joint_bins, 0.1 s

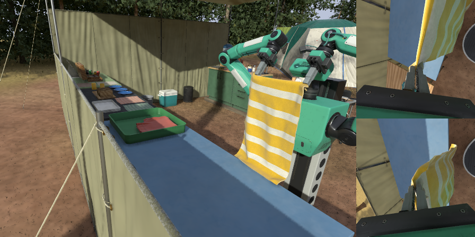R joints 152 40 -80 117 -56 104 -7, 324 -142 513, 55 0 -84, -84 0 -55, 6. L joints 153 37 -81 115 123 -103 -6, 329 120 514, 55 0 -83, -83 0 -55, 5. Torso joints 504. Base. Camera 1278 626 670, -49 -80 -34, -86 51 3

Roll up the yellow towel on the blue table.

122 130 125 135 130 123 131 16 122 130 126 135 129 133 132 16 128 128 128 128
